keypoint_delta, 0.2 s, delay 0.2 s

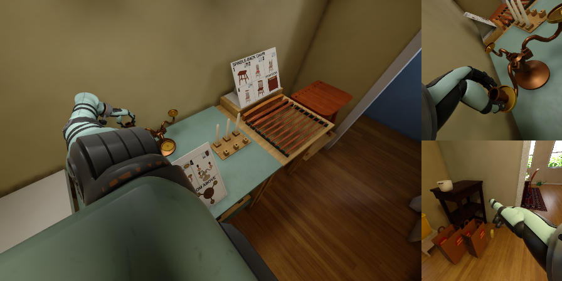R 646 448 -482, 57 67 49, 65 0 -76, 0, tips 54 81 67, 19 68 88, 4 70 94. L -419 584 594, 1 100 0, -68 1 -73, 32, tips 12 -17 105, 20 -62 105, 5 -62 105. Base. Head 54 50. Camera 786, 0 77 64, 100 0 0

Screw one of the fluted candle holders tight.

R500500500t500500500i500500500m500500500 L499501501508499488492500510t500501500i500499500m500500500 B500500500 E500500
